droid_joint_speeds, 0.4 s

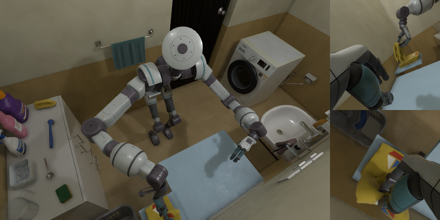R joints 117 67 -81 98 72 -71 -146, 852 -468 1021, 92 -2 -40, -40 -1 -92, 0, tips 22 45 154, 34 63 155, 5 63 154. L joints 69 35 -22 99 97 -61 -43, 776 99 981, 21 -58 -79, -28 74 -61, 31, tips 22 -32 153, 30 -84 154, 6 -84 154. Torso joints 383. Base. Camera 864 -553 2055, -48 32 -82, 48 88 6

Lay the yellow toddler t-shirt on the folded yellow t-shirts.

[-0.07, 0.08, -0.01, 0.12, -0.05, 0.09, 0.06, 1.00, 0.000, 0.000, 0.000, 0.000, 0.000, 0.000, 0.000, 0.000, 0.000, 0.00, 0.00, 0.00, 0.00, 0.00, 0.00, 0.00, 0.74, 0.000, 0.000, 0.000, 0.000, 0.000, 0.000, 0.000, 0.000, 0.000, 0.000, 0.000, 0.000, 0.000]
